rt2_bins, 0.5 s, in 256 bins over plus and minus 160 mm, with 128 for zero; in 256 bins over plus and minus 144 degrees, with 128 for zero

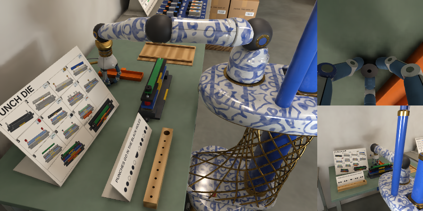R 656 -45 835, 0 0 -100, 0 -100 0, 24, tips 0 -20 147, 17 10 147, -18 10 147. Base. Camera 233 854 1530, 15 -73 -66, -98 -20 0

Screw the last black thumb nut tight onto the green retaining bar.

0 113 123 155 128 128 142 243 128 134 125 118 123 122 138 123 122 128 128 128
